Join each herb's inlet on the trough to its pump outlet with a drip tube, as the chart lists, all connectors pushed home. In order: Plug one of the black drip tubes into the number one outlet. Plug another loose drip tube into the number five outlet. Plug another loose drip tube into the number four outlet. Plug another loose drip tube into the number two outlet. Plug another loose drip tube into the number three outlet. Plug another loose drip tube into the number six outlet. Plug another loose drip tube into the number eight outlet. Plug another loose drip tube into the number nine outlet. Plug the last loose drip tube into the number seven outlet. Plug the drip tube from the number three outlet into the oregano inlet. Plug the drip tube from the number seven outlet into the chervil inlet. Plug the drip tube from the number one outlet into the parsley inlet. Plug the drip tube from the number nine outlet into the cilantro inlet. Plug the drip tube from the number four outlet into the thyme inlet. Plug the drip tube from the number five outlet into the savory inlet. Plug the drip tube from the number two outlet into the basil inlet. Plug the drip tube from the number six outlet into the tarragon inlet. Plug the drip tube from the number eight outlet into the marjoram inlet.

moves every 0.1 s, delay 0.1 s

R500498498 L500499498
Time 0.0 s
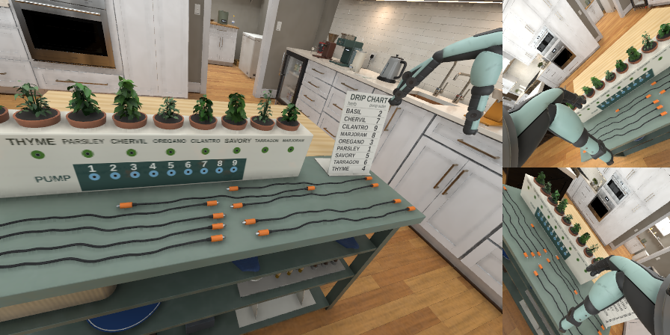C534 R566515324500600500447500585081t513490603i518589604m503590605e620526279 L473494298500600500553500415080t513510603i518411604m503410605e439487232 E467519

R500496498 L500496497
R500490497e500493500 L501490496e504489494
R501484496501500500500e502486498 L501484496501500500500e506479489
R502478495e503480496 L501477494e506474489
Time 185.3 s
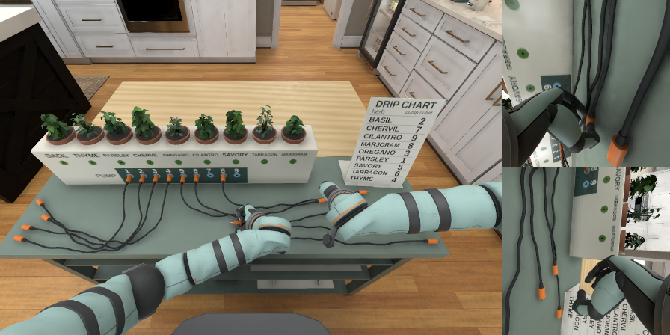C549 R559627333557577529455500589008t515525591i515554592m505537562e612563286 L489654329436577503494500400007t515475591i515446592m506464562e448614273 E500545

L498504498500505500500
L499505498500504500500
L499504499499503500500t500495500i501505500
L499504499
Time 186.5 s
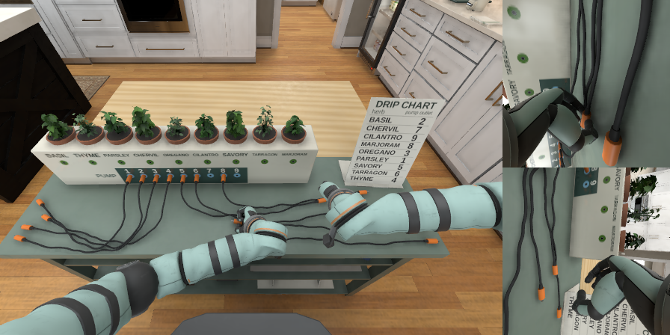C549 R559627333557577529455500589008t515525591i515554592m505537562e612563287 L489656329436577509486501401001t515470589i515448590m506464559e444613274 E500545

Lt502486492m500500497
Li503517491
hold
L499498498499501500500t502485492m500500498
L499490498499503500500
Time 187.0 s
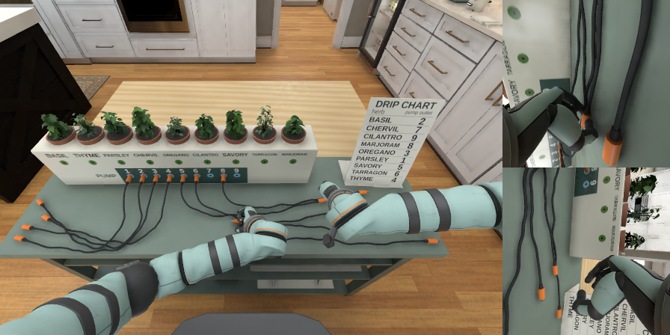C549 R559627333557577529455500589008t515525591i515554592m505537562e612563287 L489656329437577510486501401001t515470589i515449591m506464556e444613274 E500545

L499483499499507500500i503518489m500499498
L499481501498513499500t501485492i502517490e480492512
L499483504498517498500t501488493i502514492m500499499e474487518
L498484506498518498500t501486492i502515491m500499499e474484519
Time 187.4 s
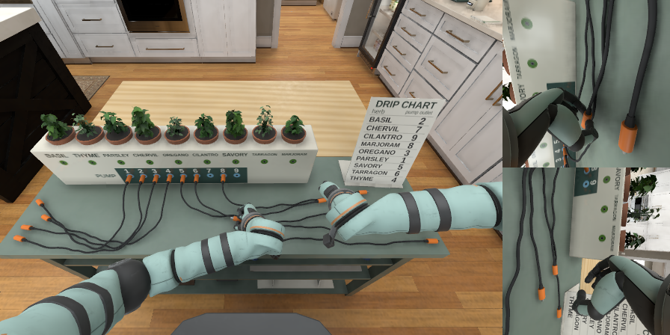C549 R559627333557577529455500589008t515525591i515554592m505537562e612563286 L489649330440578517472499404001t515470590i516450592m506463553e436610278 E500545

L498485508497518498500t502484491i502516490e475481519
L498486511497517498500i503517489e476478520
L497488512498517498500i503517489
L497490513498518498500
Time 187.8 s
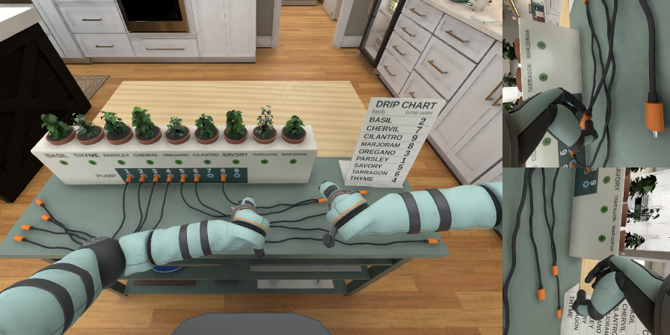C549 R559627333557577529455500589008t515525591i515554592m505537562e612563286 L489644334448580530447497415001t515470589i516450592m506462553e425602286 E500545

L498491514497518498500
L497492515497518498500
L497493515497518497500
L498494515497518497500
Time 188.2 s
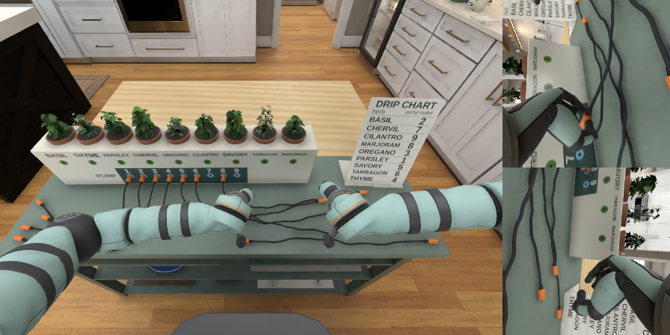C549 R559627333557577529455500589008t515525591i515554592m505537562e612563286 L488641341459582539426495433001t515470589i516450591m506462553e416591292 E500545

L497495516498518498500e485474511
L497496516498518497500e488474510
L497498516497518497500
L498499515497518498500
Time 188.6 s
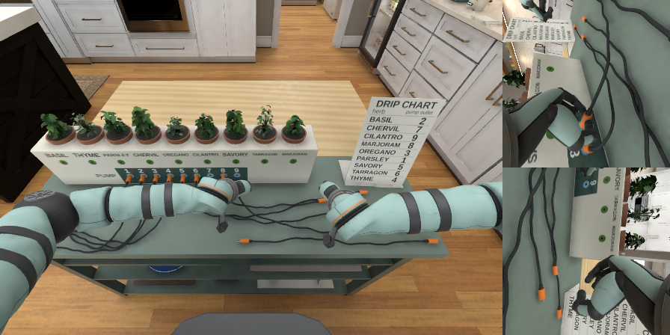C549 R559627333557577529455500589008t515525591i515554592m505537562e612563286 L488640348474585546410496456001t515470589i516450591m506462553e411580296 E500545

L498501515498518498500
L498503515497518497500
L498506514497518497500
L500509511497518497500
